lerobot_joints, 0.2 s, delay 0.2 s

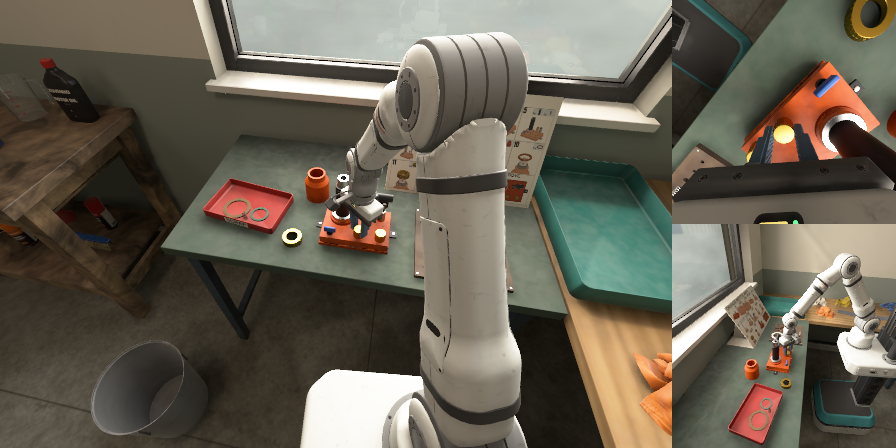R joints -16 31 112 -1 37 63, 535 133 55, 0 -1 -100, 73 68 0, 29. Torso joints 488. Base. Camera 1 156 684, 65 5 -75, 8 -100 0
{"j1.pos": -15.8, "j2.pos": 30.9, "j3.pos": 111.7, "j4.pos": -0.7, "j5.pos": 37.2, "j6.pos": 63.5, "grip.pos": 26, "t1.pos": 487.9, "forward.pos": 0.0, "left.pos": 0.0, "turn_left.pos": 0.0}

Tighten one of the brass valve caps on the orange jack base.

{"j1.pos": -15.8, "j2.pos": 30.9, "j3.pos": 111.9, "j4.pos": -0.4, "j5.pos": 36.8, "j6.pos": 112.0, "grip.pos": 35, "t1.pos": 487.9, "forward.pos": 0.0, "left.pos": 0.0, "turn_left.pos": 0.0}
